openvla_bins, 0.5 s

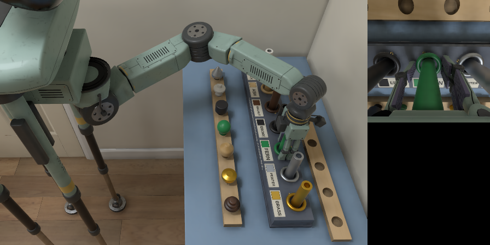R 316 76 1008, 0 62 78, 2 78 -62, 55. Base. Camera 901, 0 -62 -78

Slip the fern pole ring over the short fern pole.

128 128 129 128 128 128 149 128 128 128
